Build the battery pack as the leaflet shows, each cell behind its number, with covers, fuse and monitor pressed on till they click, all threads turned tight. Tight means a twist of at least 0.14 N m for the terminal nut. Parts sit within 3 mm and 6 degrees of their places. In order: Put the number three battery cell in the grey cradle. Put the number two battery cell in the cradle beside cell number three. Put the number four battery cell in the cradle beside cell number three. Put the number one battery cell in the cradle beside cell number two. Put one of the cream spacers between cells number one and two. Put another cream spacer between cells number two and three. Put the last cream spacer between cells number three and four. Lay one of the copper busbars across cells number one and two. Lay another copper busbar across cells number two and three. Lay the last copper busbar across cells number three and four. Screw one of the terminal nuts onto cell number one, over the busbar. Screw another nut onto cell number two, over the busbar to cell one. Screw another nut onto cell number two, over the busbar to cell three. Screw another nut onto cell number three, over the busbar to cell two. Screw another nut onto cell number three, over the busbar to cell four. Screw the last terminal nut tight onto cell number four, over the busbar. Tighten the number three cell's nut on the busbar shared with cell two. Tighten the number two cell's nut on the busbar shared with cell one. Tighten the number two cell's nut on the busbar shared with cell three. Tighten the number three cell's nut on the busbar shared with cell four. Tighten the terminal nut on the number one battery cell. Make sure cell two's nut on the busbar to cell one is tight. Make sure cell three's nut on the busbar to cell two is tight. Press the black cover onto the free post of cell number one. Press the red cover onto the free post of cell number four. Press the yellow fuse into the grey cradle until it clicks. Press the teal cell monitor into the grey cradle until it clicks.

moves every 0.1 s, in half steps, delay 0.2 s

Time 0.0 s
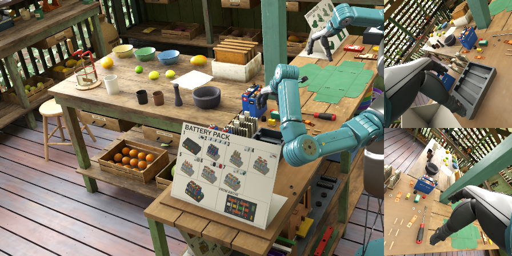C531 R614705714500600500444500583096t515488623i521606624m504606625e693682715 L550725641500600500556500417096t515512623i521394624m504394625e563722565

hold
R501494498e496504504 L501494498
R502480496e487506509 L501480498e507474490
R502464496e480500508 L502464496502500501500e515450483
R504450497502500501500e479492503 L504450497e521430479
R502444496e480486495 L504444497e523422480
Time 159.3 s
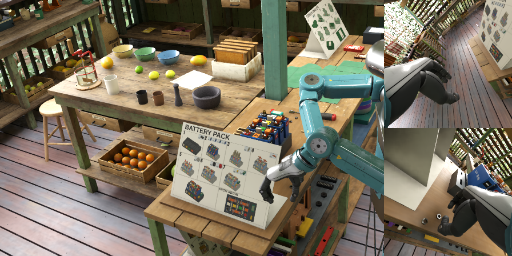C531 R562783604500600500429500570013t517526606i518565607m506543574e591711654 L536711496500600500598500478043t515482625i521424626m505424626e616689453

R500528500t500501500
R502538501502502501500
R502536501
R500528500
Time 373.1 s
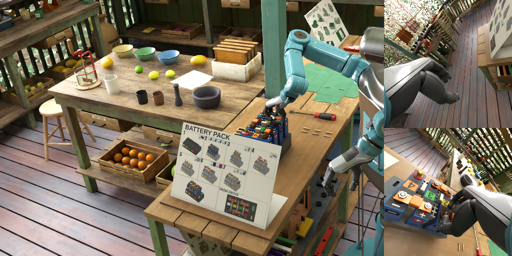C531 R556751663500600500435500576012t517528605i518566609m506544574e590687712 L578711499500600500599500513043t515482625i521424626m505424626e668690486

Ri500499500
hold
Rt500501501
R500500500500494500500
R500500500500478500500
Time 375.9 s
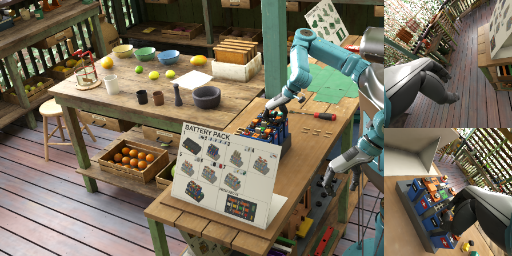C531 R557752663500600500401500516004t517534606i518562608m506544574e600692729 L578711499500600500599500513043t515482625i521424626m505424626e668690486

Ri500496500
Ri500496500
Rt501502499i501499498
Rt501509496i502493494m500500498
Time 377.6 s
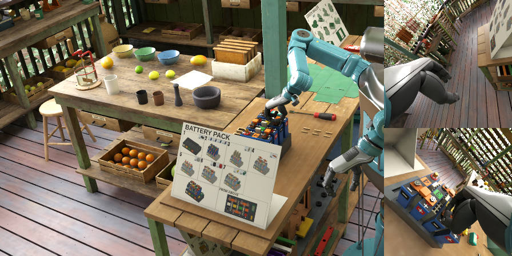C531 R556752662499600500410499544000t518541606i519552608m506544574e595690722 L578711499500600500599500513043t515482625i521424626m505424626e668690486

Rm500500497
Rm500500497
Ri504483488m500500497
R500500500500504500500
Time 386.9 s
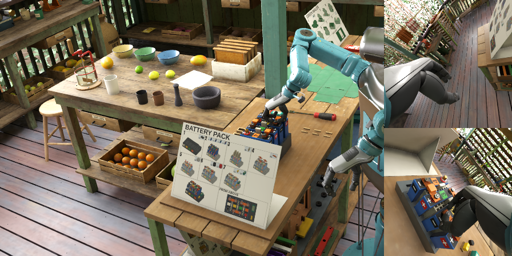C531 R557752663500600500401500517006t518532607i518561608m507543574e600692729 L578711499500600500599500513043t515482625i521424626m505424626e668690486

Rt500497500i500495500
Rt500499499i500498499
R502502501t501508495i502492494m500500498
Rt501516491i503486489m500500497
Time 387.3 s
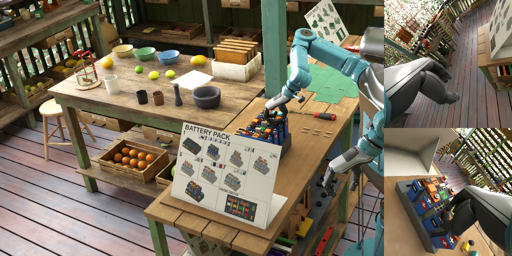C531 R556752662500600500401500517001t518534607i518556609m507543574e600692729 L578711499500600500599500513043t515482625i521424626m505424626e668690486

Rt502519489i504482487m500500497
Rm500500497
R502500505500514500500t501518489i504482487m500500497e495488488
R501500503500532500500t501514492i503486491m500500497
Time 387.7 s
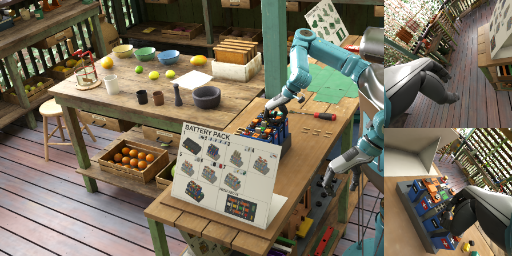C531 R556752662500600500401500517000t519537605i519555607m507543571e600692729 L578711499500600500599500513043t515482625i521424626m505424626e668690486

R498502499500544500500t498495503i499502503m499500500
R498502499500548500500t499501503i500500502m499500506
R499502502500550500500
R499504502500540500500
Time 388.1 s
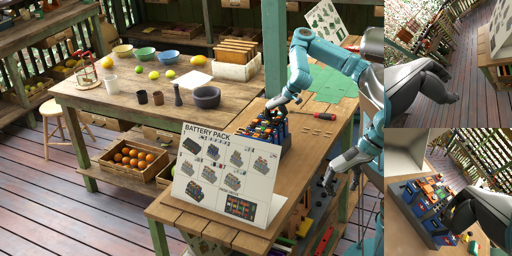C531 R556752663500600500406500535000t519541604i519551606m507543568e597690724 L578711499500600500599500513043t515482625i521424626m505424626e668690486

Rt500503498i501496498m500500501
Rt501510493i502489493m500500497
Rt502517489i503483488
R500500500500500500500t502519487i503483487m500500497
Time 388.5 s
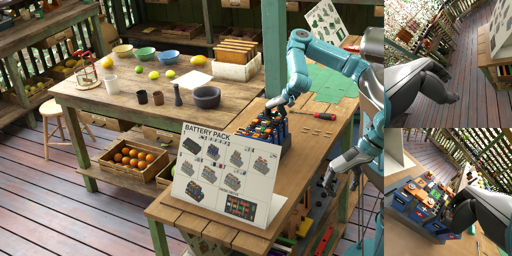C531 R556752663500600500419500558000t518541606i520552608m506543574e593689718 L578711499500600500599500513043t515482625i521424626m505424626e668690486

Rm500500497
Rt503519487i504483487m500500497
Rm500500497
Rm500500497
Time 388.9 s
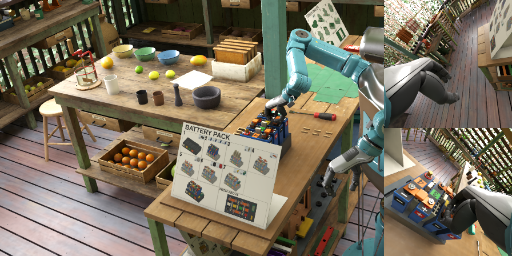C531 R556752663500600500419500558000t518541606i520550607m506543570e593689718 L578711499500600500599500513043t515482625i521424626m505424626e668690486

R499502502500510500500t503518488i504484488
R499504502501534498500t501509493i502494494m500500501
R499504502501546498500t500496499i500507499m500498504
R499504502501530498500t499489500i498514501m500500507
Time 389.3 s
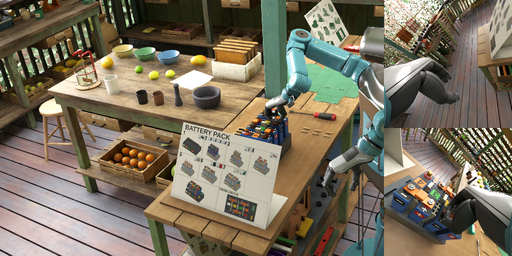C531 R556752663499600499420500560000t518541606i519550607m506543567e592689717 L578711499500600500599500513043t515482625i521424626m505424626e668690486

R499500502500510500500
R500494500t500491502i499508502
R501490498t500495502
R500484500t500499501m500500501
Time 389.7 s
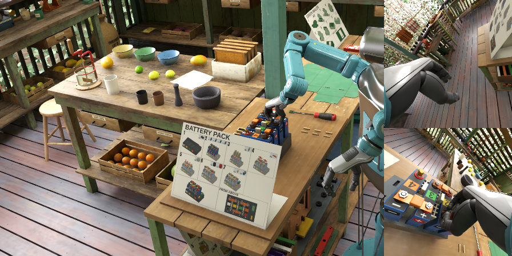C531 R556752663500600500435500576004t517533605i518562607m506543573e589689713 L578711499500600500599500513043t515482625i521424626m505424626e668690486

R500484500
Rt500501500
Rt500501500
hold
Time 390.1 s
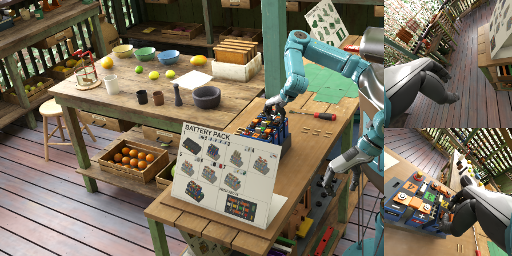C531 R556749663500600500434500575009t518530607i518564608m506543574e590688713 L578711499500600500599500513043t515482625i521424626m505424626e668690486

Rt500501500
hold
R500500500500486500500
R500500500500468500500
R503500499500444500500e527502540
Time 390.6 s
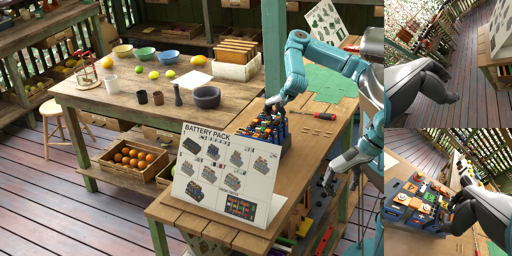C531 R556749663500600500434500575008t518531607i518564608m506543574e590687713 L578711499500600500599500513043t515482625i521424626m505424626e668690486

R503500499500426500500
R503500499500426500500
R501500498499436502500
R501510498499458502500
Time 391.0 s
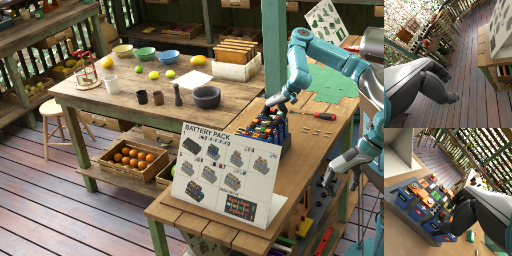C531 R556749663500600500409500541008t518531607i518564608m506543574e595689721 L578711499500600500599500513043t515482625i521424626m505424626e668690486

R500520500500480500500
R500520500
hold
hold
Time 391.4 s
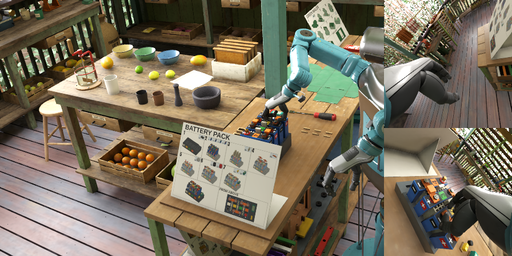C531 R556752662500600501401500516008t518531607i518564608m506543574e600693729 L578711499500600500599500513043t515482625i521424626m505424626e668690486

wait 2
Ri500499500
hold
Rt500503500i500497500
Rt500504500i500497500
Ri500497500
R500500500i501497500
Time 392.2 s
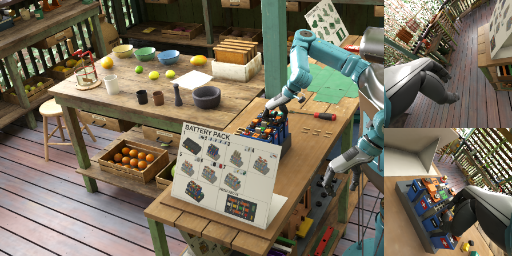C531 R557752663500600500401500517006t518532607i518563608m506543574e600694729 L578711499500600500599500513043t515482625i521424626m505424626e668690486

Rt500498500i501497500
Rt500497500i501497500
Ri500497500
Ri500497500
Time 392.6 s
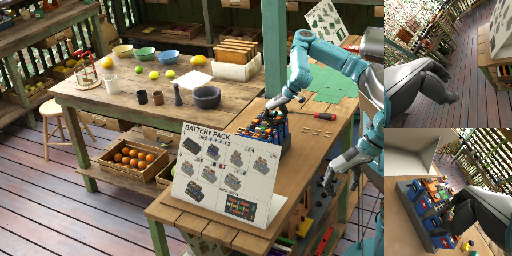C531 R557752662500600500401500517003t518534607i519559608m506543574e600694729 L578711499500600500599500513043t515482625i521424626m505424626e668690486

Ri500497500
Rt500501500i500501500
Rt501506497i501497497m500500499
Rt501514493i502490492m500500497
Rt502519489i503484488
Rt501516491i503485490m500500497
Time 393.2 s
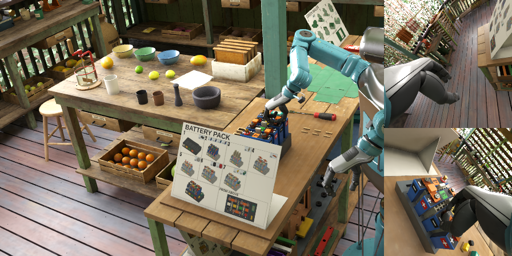C531 R556752663500600500401500517002t518533606i519557608m506543574e600694729 L578711499500600500599500513043t515482625i521424626m505424626e668690486

R500500504500506500500t501516490i503484489m500500497
R501500503500524500500t501513493i503487493m500500497e487486482
R498500499500540500500t499495503i499505504m500500499
R498502499500548500500t499500503i500500504m500500505
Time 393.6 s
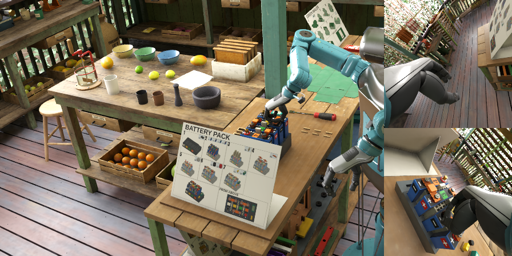C531 R557752663500600500402500518000t519541603i520551604m506543570e600693729 L578711499500600500599500513043t515482625i521424626m505424626e668690486

R497502501500546500500t499502502i500500503
R499502502500530500500
R500504500500514500500t500501499i500498499
Rt501509494i501491494m500500498
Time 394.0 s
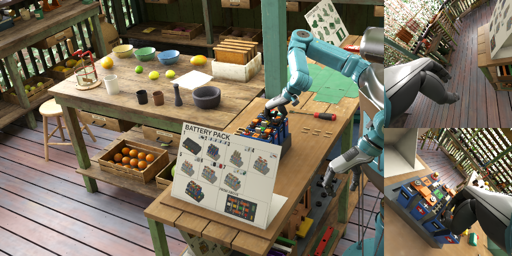C531 R556752663500600500412500547000t518540606i520552607m506543573e594691721 L578711499500600500599500513043t515482625i521424626m505424626e668690486

R499506502t502516489i503484489m500500497
Rt503519487i503482487m500500497
R500500500500500500500m500500497
Rt503519487m500500497
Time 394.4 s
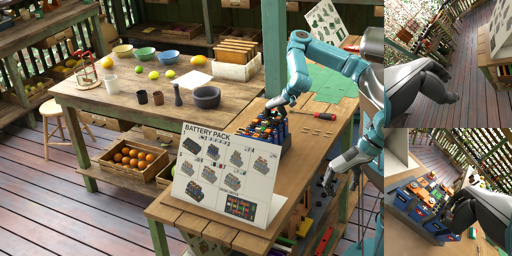C531 R556752663499600500415499553000t518541605i521551607m506543572e593690720 L578711499500600500599500513043t515482625i521424626m505424626e668690486

Rm500500497
Rm500500497
Rm500500497
hold
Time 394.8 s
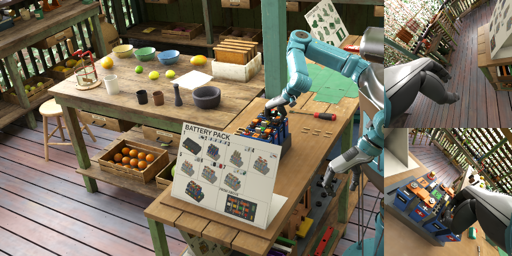C531 R556752662499600500415499553000t517541606i520550607m506543569e593690720 L578711499500600500599500513043t515482625i521424626m505424626e668690486

R499502502500524500500t503515490i503487490
R498504504499556497500t501503497i500499497m500499503e474492454
R499504502501554498500t500492500i499511500m500500507e478480454
R499504502500528500500t500488502i498514502
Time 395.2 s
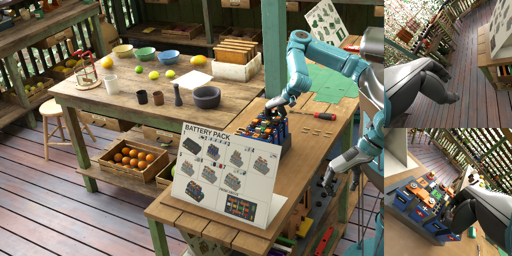C531 R556752662499600500418500557000t517541606i520550607m506543566e592690718 L578711499500600500599500513043t515482625i521424626m505424626e668690486

R501498503500508500500m500501504e501484489
R502494501t500492502i499506501m500500502
R501488498t500495502m500500502
R498484499t500499500
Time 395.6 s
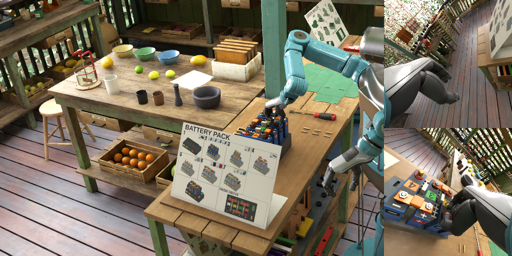C531 R556752663500600500435500576005t518533605i518563608m506543572e590687712 L578711499500600500599500513043t515482625i521424626m505424626e668690486

R499486502t500501500i500499500
Rt500502499
hold
hold
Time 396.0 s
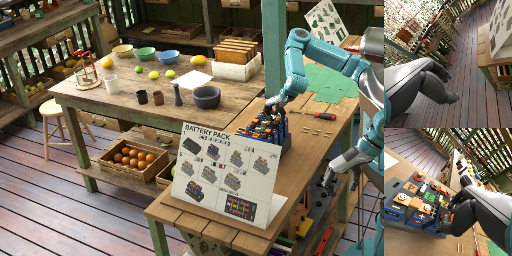C531 R556749663500600500435500576010t517529607i518565608m506543574e590685712 L578711499500600500599500513043t515482625i521424626m505424626e668690486

R501500498500484500500
R503502499500470500500
R504510502499474502500
R502520501499486502500
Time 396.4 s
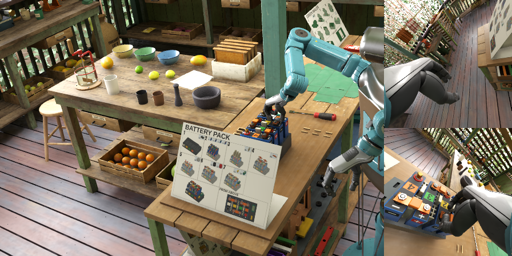C531 R556749663500600500432500573008t517530606i518564608m506543574e591686713 L578711499500600500599500513043t515482625i521424626m505424626e668690486

R500518500
hold
hold
hold
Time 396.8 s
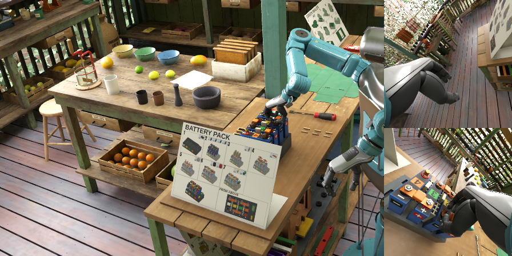C531 R556752663500600500423500564008t517531606i518564608m506543574e592687716 L578711499500600500599500513043t515482625i521424626m505424626e668690486

Rt500504500i500496500
hold
Ri501496500
Rt500502500i501495500
Rt500502500
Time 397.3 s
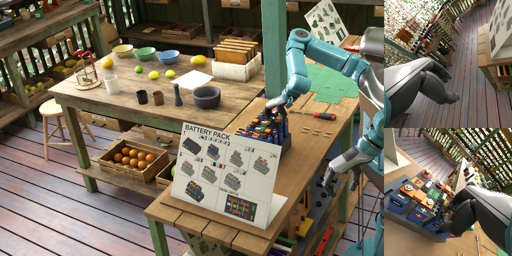C531 R556752663500600500423500564004t517533606i518561608m506543574e592688716 L578711499500600500599500513043t515482625i521424626m505424626e668690486

Rt500497500i500495500
Rt501505497i501494496m500500499
Rt502513493i503487491m500500497
Rt502519488i504482486
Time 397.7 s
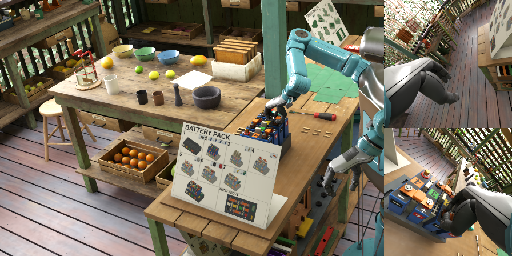C531 R556752663500600500423500564002t517534607i518558609m506543574e592688716 L578711499500600500599500513043t515482625i521424626m505424626e668690486

Rm500500497
R500500500500510500500t503520488i505480486m500500497
R500502500500530500500m500500497
R500502500500544500500m500500497
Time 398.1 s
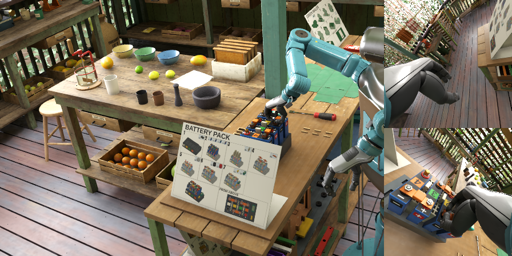C531 R556752663500600500423500564001t518534606i518558609m507543571e592688716 L578711499500600500599500513043t515482625i521424626m505424626e668690486

R502502501501548498500e483490462
R502502501500538500500m500500497e490482466
R503502499502520501500
Rm500500497
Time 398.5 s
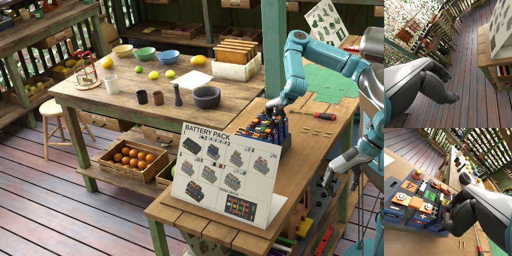C531 R556752663500600500442500582001t516535606i518558609m507544568e589687711 L578711499500600500599500513043t515482625i521424626m505424626e668690486

hold
hold
R503502499500502500500t503515491i503484489m500501499
Rt501505497i501494497m500501500
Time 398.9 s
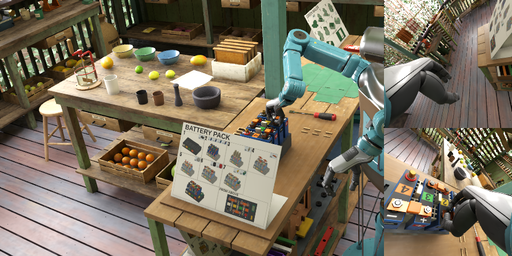C531 R556752663499600500450499586001t516535606i518558609m507544564e588685708 L578711499500600500599500513043t515482625i521424626m505424626e668690486

R500500500498502499500t500499500i499500500m500500501
Ri499502500
R501496498t500497500
R501490498t500497500i500503500
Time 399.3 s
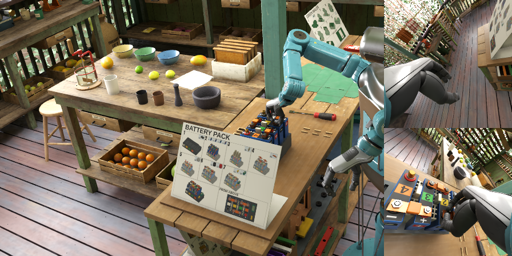C531 R556752663500600500451500587002t516534606i518558609m507544564e588685708 L578711499500600500599500513043t515482625i521424626m505424626e668690486

R500484500i499504499m500499504
R499484502t501499500m500500506e507482495
R500488500i500502499m500500506
Rm500500505
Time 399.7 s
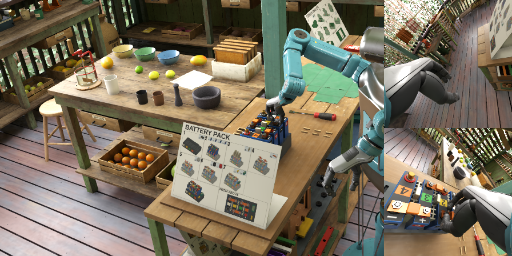C531 R556750663500600500451500587006t516531606i518562608m507543567e589685708 L578711499500600500599500513043t515482625i521424626m505424626e668690486

Rt501500500m500500504
hold
hold
R500500500500484500500
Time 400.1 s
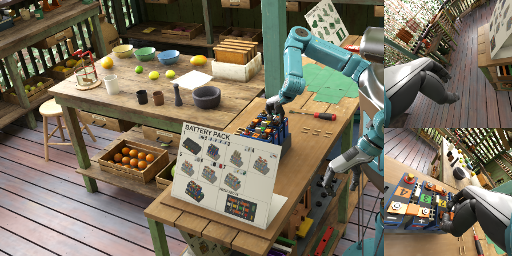C531 R556749663500600500451500587007t517531606i518563608m507543573e589682708 L578711499500600500599500513043t515482625i521424626m505424626e668690486

R500500500500466500500
R499500502500446500500
R500502500500432500500
R500502500502422501500e536512562
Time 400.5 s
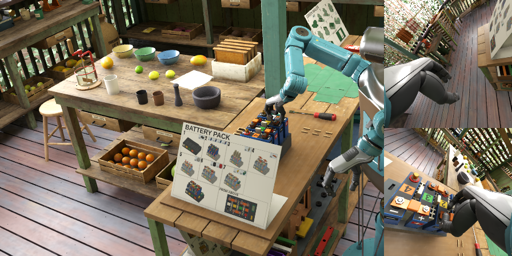C531 R556749663500600500437500578007t518531606i518563608m507543574e590683710 L578711499500600500599500513043t515482625i521424626m505424626e668690486

R500502500502420501500
R502502501500432500500
R502504501500450500500
R500512500500472500500
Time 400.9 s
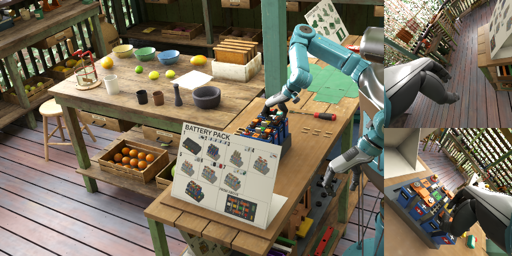C531 R556749663500600501406499534007t518531606i518563608m507543574e597685722 L578711499500600500599500513043t515482625i521424626m505424626e668690486

R500520500500488500500
R500516500
hold
hold
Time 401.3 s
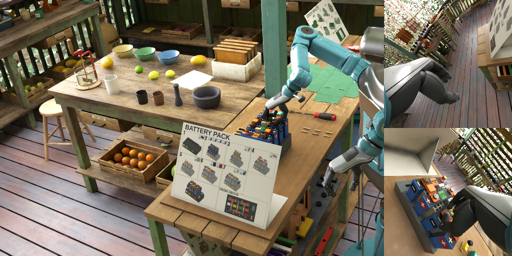C531 R556752663500600501401499517007t518531606i518563608m507543574e601689728 L578711499500600500599500513043t515482625i521424626m505424626e668690486

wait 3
Rt500501500i500499500
Rt500505500i500495500
hold
Rt500499500i501495500
Ri501495500
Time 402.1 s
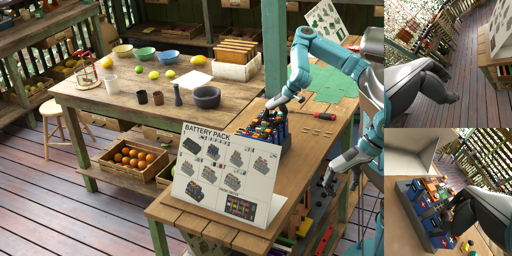C531 R557752663500600501401499517004t518533607i518560608m507543574e601690728 L578711499500600500599500513043t515482625i521424626m505424626e668690486

Ri500495500
Rt500500499i500499500
Rt501508496i501493495m500500498
Rt502515493i503487491m500500497
Rt502519489i504483487m500500497
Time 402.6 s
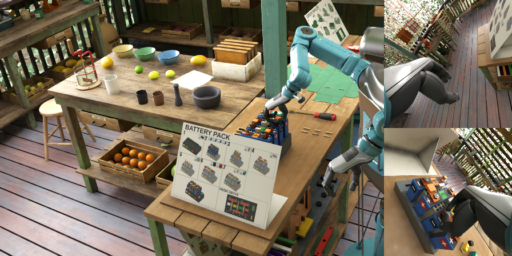C531 R556752663499600501401499517004t517531606i518556609m507543574e601690728 L578711499500600500599500513043t515482625i521424626m505424626e668690486

Rt502514492i503485490m500500497
R499502502500514500500t501510495i502489493m500500497e493488488
R497502501500532500500m500500497
R497504501500546500500t502512493i503487491m500500497
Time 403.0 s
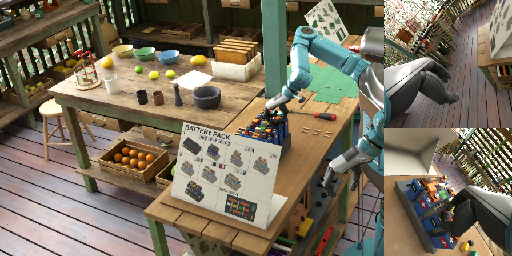C531 R557752663500600501401499517002t518533606i519557609m507543571e601690728 L578711499500600500599500513043t515482625i521424626m505424626e668690486

R499504502500550500500t503514492i504485490m500500497
R498502504500550500500t504516490i504483488m500500497
R498502504500550500500t505518489i504482487m500500497e476488459
R500502504500542500500t506519488i505481486m500501498
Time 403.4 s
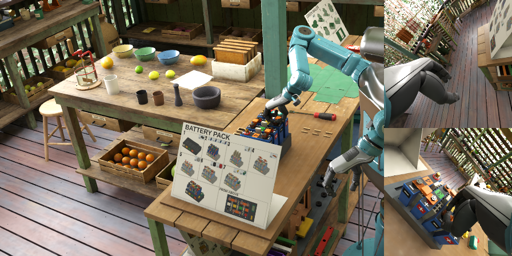C531 R556752663500600500410499543002t515533607i518557609m507544567e596687721 L578711499500600500599500513043t515482625i521424626m505424626e668690486

R500502504500530500500i504481486m500501498
R502502505501524498500t503519488i503483488
R501500503500522500500t502515492i503487492m500501499
R500502500500516500500t499496503i499503504m500500502
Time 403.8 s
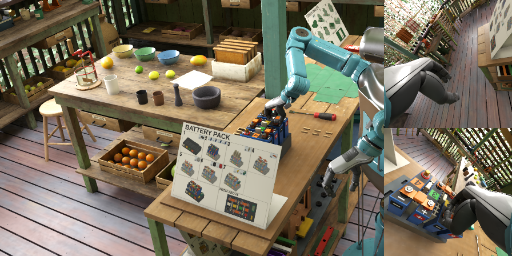C531 R556752663500600501426500567000t519540603i520550604m507544563e592685714 L578711499500600500599500513043t515482625i521424626m505424626e668690486

R500504500500510500500t499501503i499501503m499499512
R500504500500506500500t499502502
hold
Rt500503501
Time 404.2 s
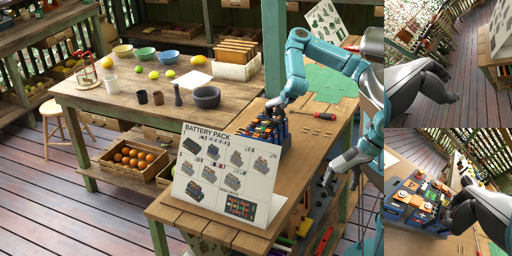C531 R556752663500600500434500575000t518539605i519552607m507544567e590685712 L578711499500600500599500513043t515482625i521424626m505424626e668690486

Rt501506497i501493496m500500499
R499500502500500500500t502513492i503486491m500500497
Rt503518487i504482486
Rt503517488i504482487m500500497
Rt503518488m500500497
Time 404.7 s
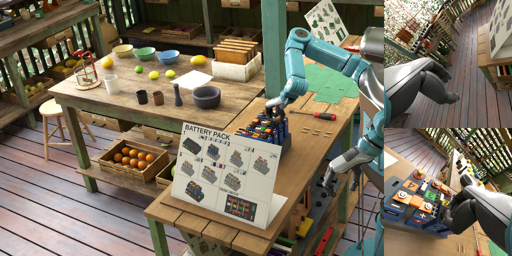C531 R556752663500600501435500576000t517542605i519551607m506543573e590685712 L578711499500600500599500513043t515482625i521424626m505424626e668690486

Rm500500497
Ri504482486m500500497
Ri504483486
R501504498t502512491i503489490m500500499
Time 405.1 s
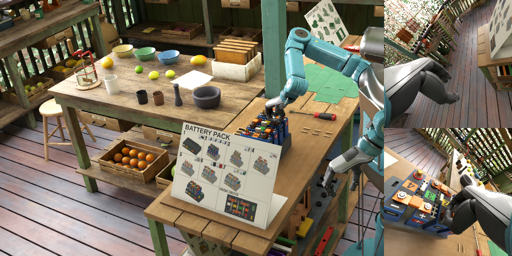C531 R556752663500600500435499576000t517542605i519551608m506543569e590685712 L578711499500600500599500513043t515482625i521424626m505424626e668690486

R502506496498498499500t501500497i501502497m500499503
Rt500489500i499512500m500500505
Rt500487502i499513502
R498496499m500501504
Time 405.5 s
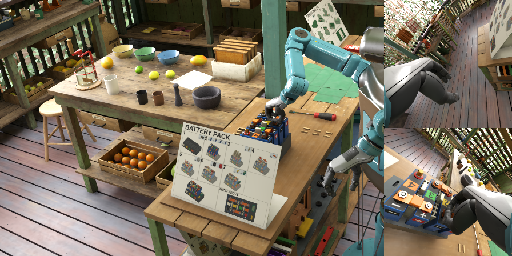C531 R556752663500600500435500576000t518542604i520553606m506543569e590685712 L578711499500600500599500513043t515482625i521424626m505424626e668690486

R500492500i499505502
R500486500t500499501i499501500
R500484500t500501500m500500501
R500488500i500499500
